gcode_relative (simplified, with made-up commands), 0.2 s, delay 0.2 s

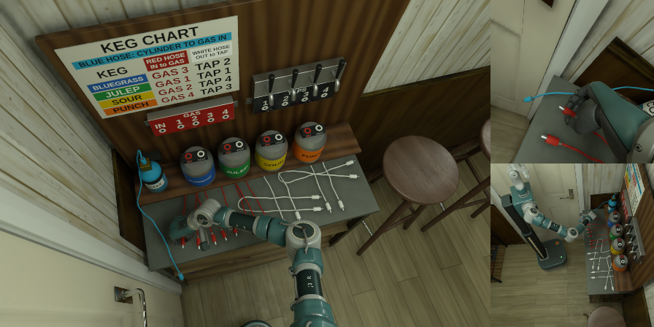R 558 -24 827, -8 8 -99, 39 92 5, 11, tips 16 35 123, 24 61 125, 6 61 124, -10 44 55, -22 42 51. Base. Camera 215 -93 2057, 37 -21 -91, -49 -87 0

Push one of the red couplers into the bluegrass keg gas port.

G91 G1 X2.1 Y-3.9 Z15.4 A4.3 B-6.3 C1.4 S0.0
M100 (thumb) 0.9 5.2 -2.9
M100 (index) -0.8 -2.5 -1.6
M100 (middle) -0.5 -3.1 -1.8
